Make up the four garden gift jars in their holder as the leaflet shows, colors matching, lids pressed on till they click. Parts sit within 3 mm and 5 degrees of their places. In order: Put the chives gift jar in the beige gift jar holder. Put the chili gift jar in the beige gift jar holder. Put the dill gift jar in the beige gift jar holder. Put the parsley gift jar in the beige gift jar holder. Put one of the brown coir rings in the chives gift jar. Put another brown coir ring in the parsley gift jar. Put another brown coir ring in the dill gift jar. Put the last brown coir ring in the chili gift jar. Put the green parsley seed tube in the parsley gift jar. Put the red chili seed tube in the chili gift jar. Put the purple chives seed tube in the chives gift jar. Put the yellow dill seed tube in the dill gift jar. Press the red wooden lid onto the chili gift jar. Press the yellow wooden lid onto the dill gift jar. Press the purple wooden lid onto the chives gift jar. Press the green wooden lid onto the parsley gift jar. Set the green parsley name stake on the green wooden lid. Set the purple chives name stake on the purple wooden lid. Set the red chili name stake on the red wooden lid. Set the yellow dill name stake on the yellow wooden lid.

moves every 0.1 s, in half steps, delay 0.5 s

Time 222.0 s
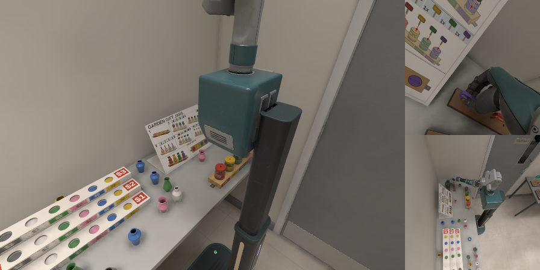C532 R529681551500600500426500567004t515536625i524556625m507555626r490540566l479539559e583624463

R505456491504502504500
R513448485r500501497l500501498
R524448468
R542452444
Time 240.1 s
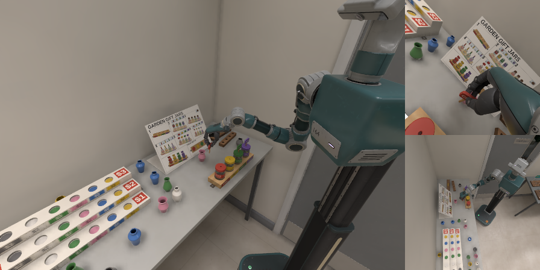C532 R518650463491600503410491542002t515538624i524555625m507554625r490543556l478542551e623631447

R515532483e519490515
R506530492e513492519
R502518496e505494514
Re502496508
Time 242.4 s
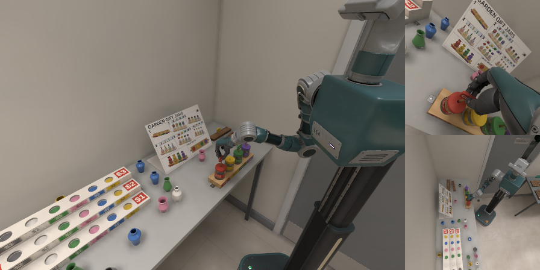C532 R531656445499600505424496565002t515538624i524555625m507554625r490543556l478542551e630632439

R500516498
R502522498
R502518498
hold
hold
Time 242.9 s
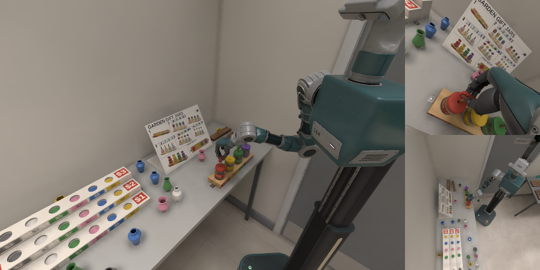C532 R531657445499600505424496565002t515538624i524555625m507554625r490543556l478542551e630632439

Rt502515495i498493498m499492496
Rt501505499i499498500m500497499
Rt500499500i500501500m500501500
Rt500499500
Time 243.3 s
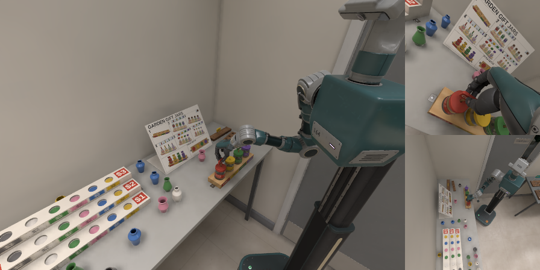C532 R531661445499600505424496565002t515538624i524555625m507554625r490543556l478542551e631632439

Rt500498499i500502499m500502499
Ri500503500m500502500
Rt500495500i500505500m500507500r500499501l500499501
Rr501497503l500500503
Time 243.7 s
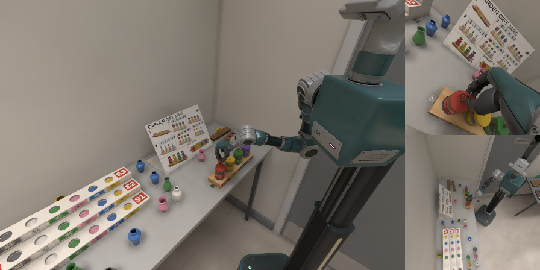C532 R531660445499600505424496565003t515537624i524555626m507555626r490543556l478542551e631632439

Rt500498501i500503500r500498506l500499504
Rr500499505l501498505
R500496498
R500480498r500500502
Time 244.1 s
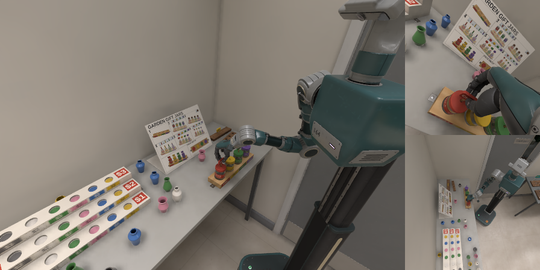C532 R531661445499600505424496565008t515535624i524558625m507557625r490543556l478542551e631632439

R502462500r500500502l500500502
R502452506r500500502
R503454518r500500502e485496525
R503468548r500500502l501500501
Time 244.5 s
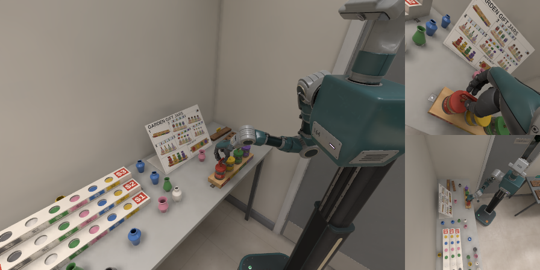C532 R531661445499600505424496565016t515531625i524562625m507563625r490540562l478540556e631632439

R504488576
R507504598498502500500
R508510606498502500500l500499501
R508510610
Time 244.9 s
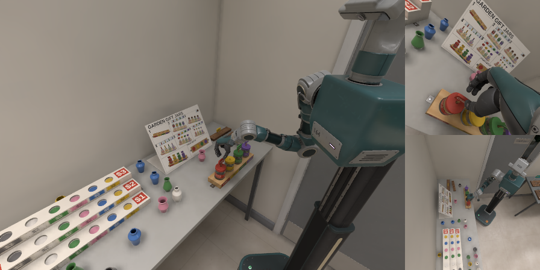C532 R531654446499600505424496565016t515532625i524562625m507563625r490540564l478540558e630632439

R508512610e515468549
R506510610500500500500
R506512612500502500500
R506510612500502500500
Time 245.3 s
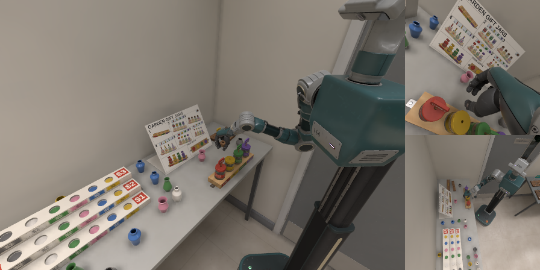C532 R532652462499600504425497566016t515532625i524562625m507563625r490540566l479540559e631629447

R508512610500502500500
R508510610
R508512610500502500500
R506510612
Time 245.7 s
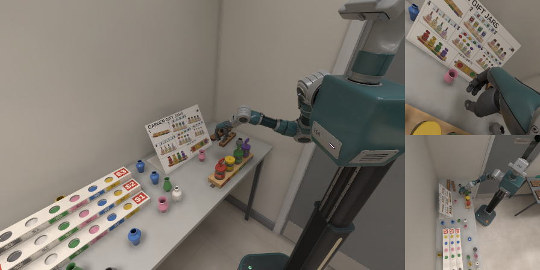C532 R533654485499600503425498566016t515532625i524562625m507563625r490540566l479539560e634623457

R506510610498500500500
R506510610
R508510610500502500500
R508512610
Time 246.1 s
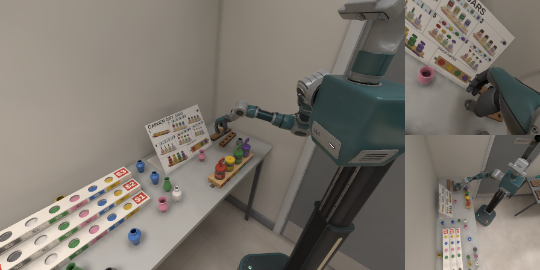C532 R535656507499600502425498567016t515532625i524562625m507563625r490540566l479539560e633618464

R506510610500502500500
R506512608
R505516602
R506530574
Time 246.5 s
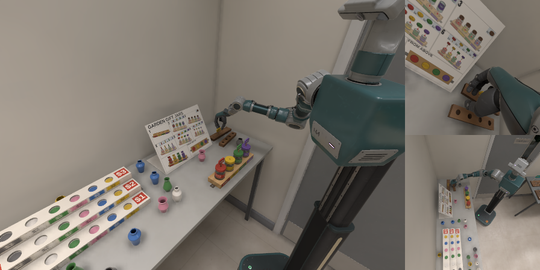C532 R536659530500600500426500567016t515532625i524562625m507563625r490540566l479539560e628613473

R502540544
R503542516
R500532502
R502518496500500500500
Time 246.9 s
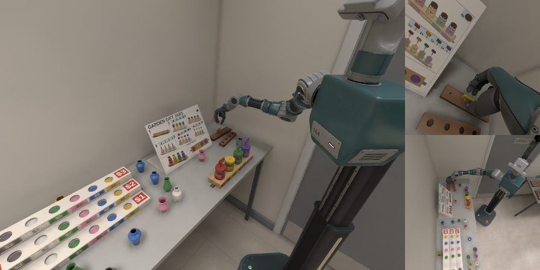C532 R537662553500600500426500568016t515532625i524562625m507563625r490540566l479539560e619607481

hold
hold
hold
hold
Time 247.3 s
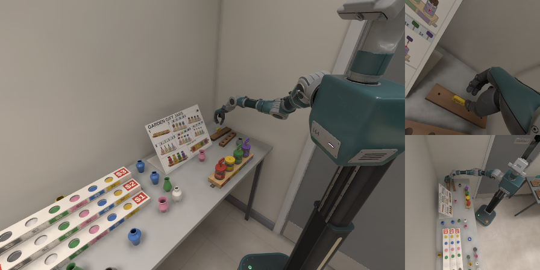C532 R538669562500600500426500568016t515532625i524562625m507563625r490540566l479539560e610605484

hold
R504496496
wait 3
R500522496t500499500i500501500
R498544496500498500500
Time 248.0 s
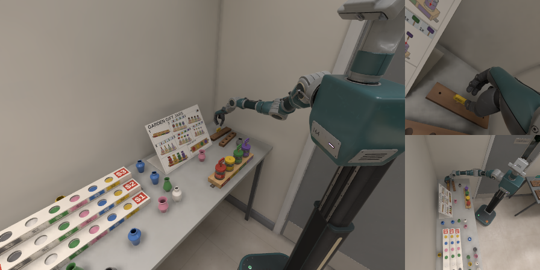C532 R538671562500600500426500568016t515532625i524562625m507563625r490540566l479539560e609605484

R500552494
R500538496
R502522496
hold
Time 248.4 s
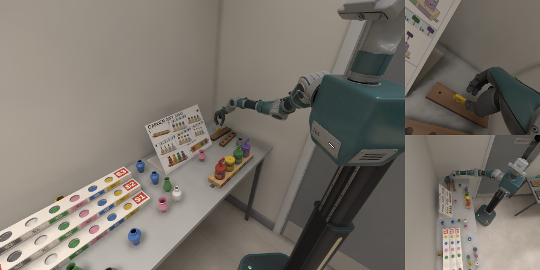C532 R538671562500600500426500568016t515532625i524562625m507563625r490540566l479539560e609605484

hold
hold
hold
Rt500504500i500498500m500497500
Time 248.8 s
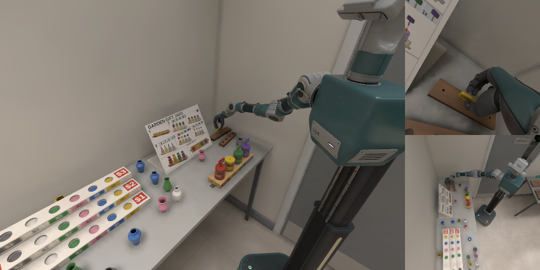C532 R538680561500600499426501567017t515531625i524563625m507563625r490540566l479539560e604607483

Rt500506500i500495500m500494500
Rt500506500
Rt500506500i500495500m500494500
Rt500505500i500495500m500494500
Rt500501500i500495500m500497500
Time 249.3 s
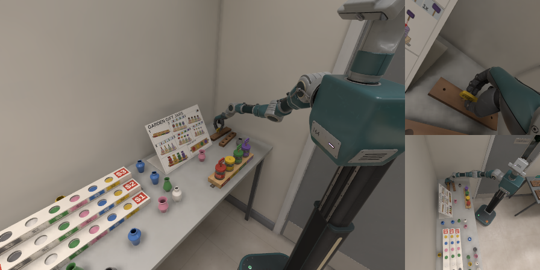C532 R538681562500600500426500567017t515531625i524563625m507563625r490540566l479539560e603607482

Rt501507497i499498499m499497498l500500499
Rt502515494i498496497m499495496r500501498l501500498
Rt503523491i498493497m499492495r500500497l501500497
Ri498491496m499491495r500500497
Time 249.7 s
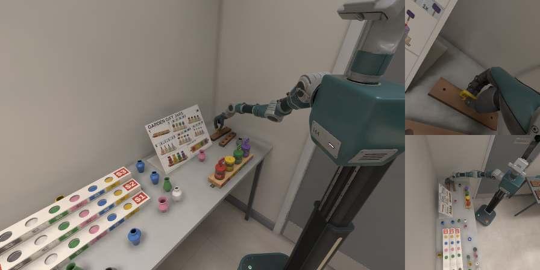C532 R538681562500600500426500567005t515537625i524558626m507556626r490540566l479539560e603607482

R502496496502500502500t502520492m499490495r500500497l501500497
R504490494508504508500t502519492i498490496r500500497
R506482494513508513500r500500497l501500498
R506468492509506512500r500500497l500500498
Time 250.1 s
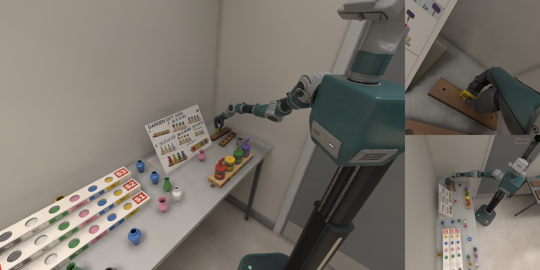C532 R538681562500600500426500567003t515539624i523557625m506555625r490540565l479539559e603607482

R504454492504498506500
R501450482500486502500r500501497l500501498
R504454468500474500500
R506466458500466500500
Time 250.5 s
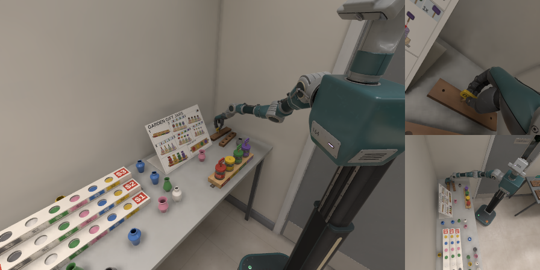C532 R538680562497600503427496568002t515539624i523557625m506556625r490540561l479539555e605608482

R506478454500462500500r500501499l500501499e528486505
R506486454500460502500
R504488454500458500500
R504490454500460500500t501519492r499501499l500501499
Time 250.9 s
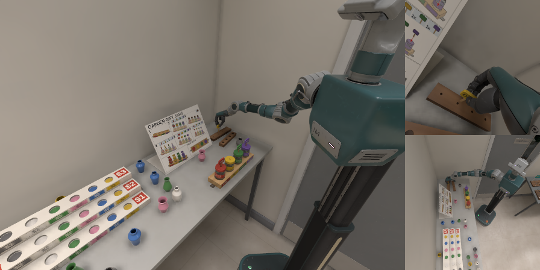C532 R538672560493600506424491565002t515539624i523557625m506556625r490540558l479540553e613609481

R504488454498460500500
R506488454498460500500
R506488454500460500500
R504490456500460500500
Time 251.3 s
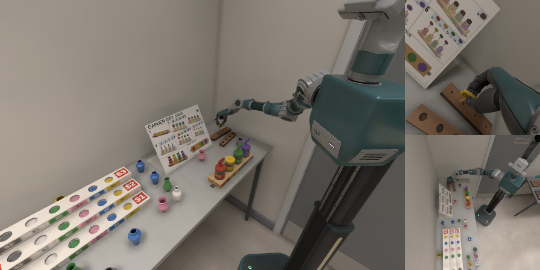C532 R539667551491600504410490543002t515539624i523557625m506556625r490541557l479541552e620606481

R504490454500460500500
R504488456498460500500
R506488454498462500500
R504488456500462500500
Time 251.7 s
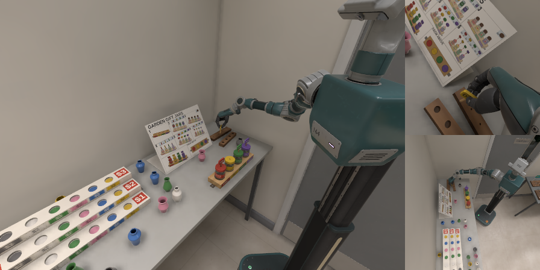C532 R540666542491600501402491516002t514539624i523557625m506556625r490542556l478542551e623606481

R504490454500460500500
R504490454500460500500
R504490454500460500500
R506490456500460498500
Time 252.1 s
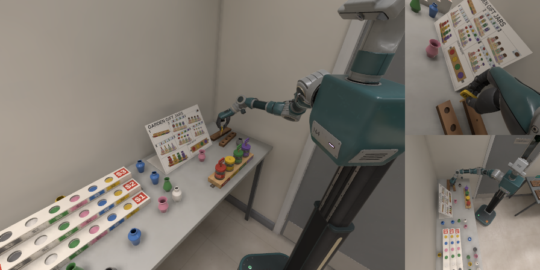C532 R540664533491600499401491488002t514539624i523557625m506556625r490542556l478542551e624606481

R506488456498460500500
R504488454498460500500
R504490456500464500500t501518493r500501500
R503492472500476500500
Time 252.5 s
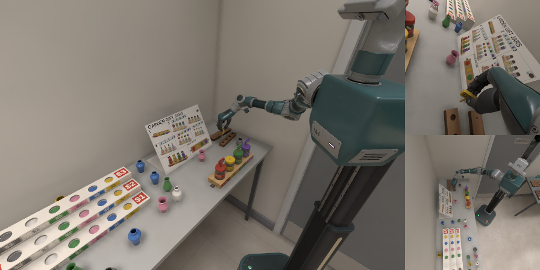C532 R541662525491600497408491462002t514539624i523557625m506556625r490542556l478542551e624605482

R503498488
hold
hold
hold
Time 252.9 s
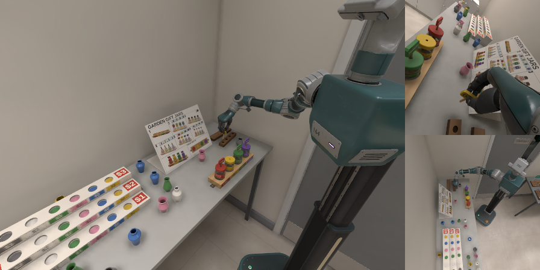C532 R541660516493600494422491438002t514539624i523557625m506556625r490542556l478542551e623603483

hold
hold
R500500498
hold
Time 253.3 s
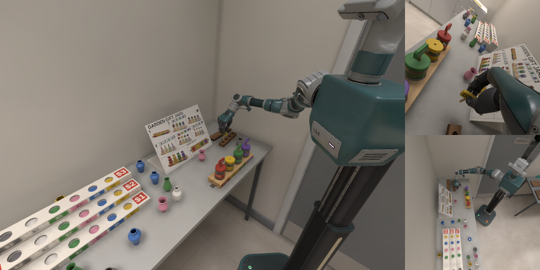C532 R542659514493600494427491433002t514539624i523557625m506556625r490543556l478542551e622603483

hold
R500498498
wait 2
R501494480500484500500e492490508
R504490464500470500500
R504488454502460500500
R504490454502460500500
R504490454500460500500
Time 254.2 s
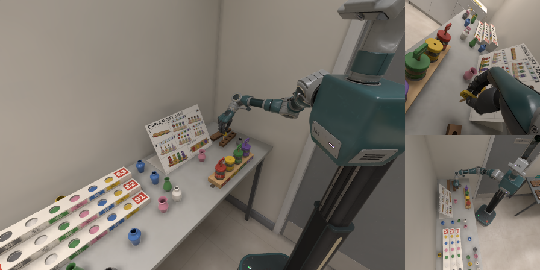C532 R541660514493600494426491433002t514539624i523557625m506556625r490543556l478542551e622603484

R504490454498460498500
R504488454500460498500
R504488454500460500500
R506488454500460500500
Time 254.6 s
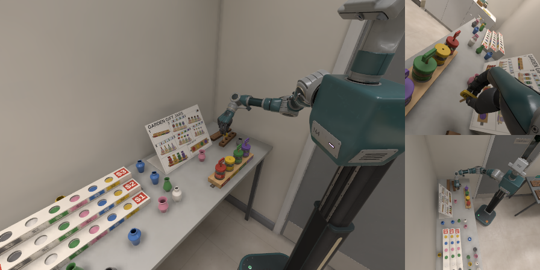C532 R542658508494600493439491422002t514539624i523556625m506556625r490543556l478542551e621601485

R506488454500462500500
R506490456500462500500
R504490456500460500500
R504488454498460500500e477486511
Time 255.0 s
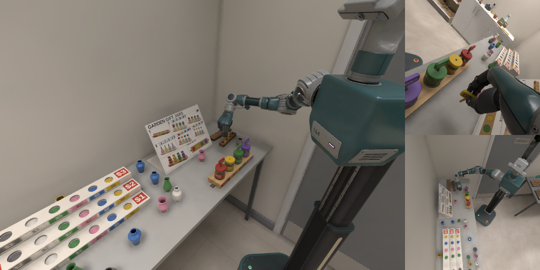C532 R542656500497600492463491408002t514539624i523556625m506556625r490543556l478542551e618600487

R504488454500460500500
R506490454500462500500
R504490454500460500500e475478515
R506490454500460500500e473466521
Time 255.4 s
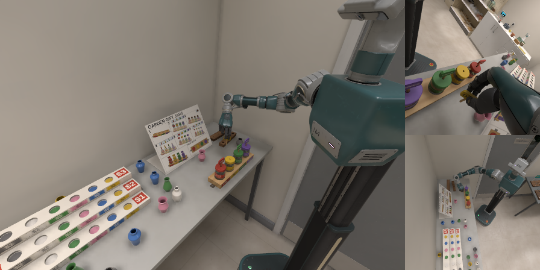C532 R543655491499600492489492401002t514539624i523556625m506556625r490543556l478542551e616598488

R504488456500460500500e471466520
R506488454498462500500e469470516
R506490454498462500500t500518493e467470514
R506490454500462500500e464478510
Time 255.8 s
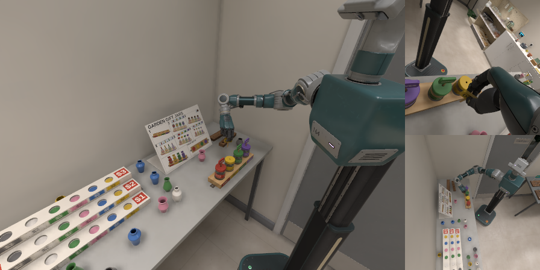C532 R544652482502600492517492402002t514539624i523556625m506556625r490543556l478542551e612596490

R504494456500462500500e464488504
R504506458500464500500e464496500
R504520464500468500500e470510494
R505528474500478500500
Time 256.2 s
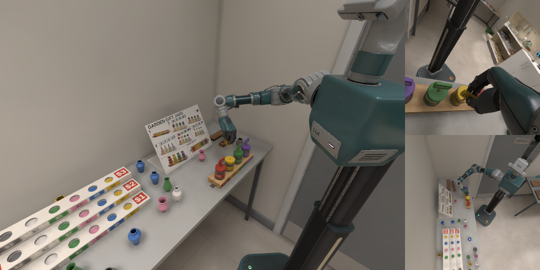C532 R544651473504600493543492410002t514539624i523556625m506556625r490543556l478542551e607590493

R503530486
R504520496
hold
hold
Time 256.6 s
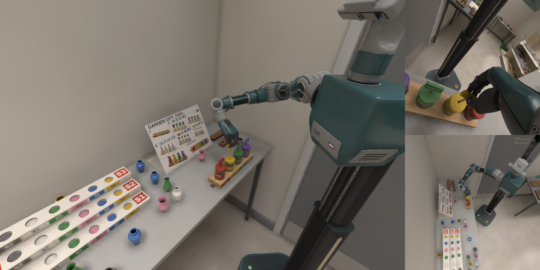C532 R545650465506600494565492425002t514539624i523556625m506556625r490543556l478542551e600586495

hold
R500500498502494502500
R500504498502492504500
R502504498502492504500
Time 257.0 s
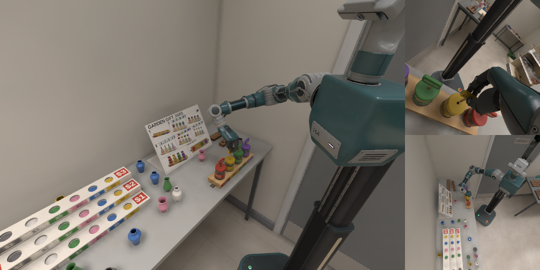C532 R545656461507600495572491431002t514539624i523556625m506556625r490543556l478542551e597590493

hold
hold
hold
hold
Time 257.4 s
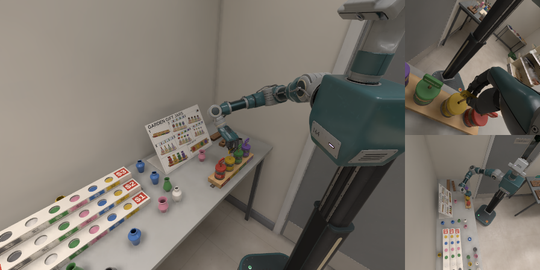C532 R545656462506600496574493433002t514539624i523556625m506556625r490543556l478542551e597590493

R502500500
R502504500
R502508500
R502516498
R502522498
R502518496
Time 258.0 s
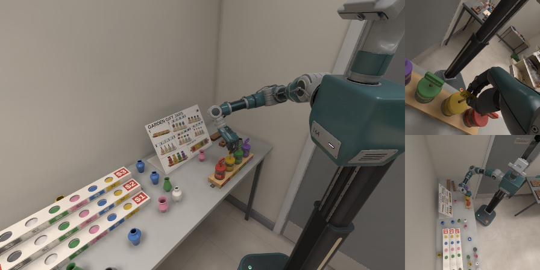C532 R545657462505600496575494435002t514539624i523556625m506556625r490543556l478542551e597590493

hold
hold
hold
hold
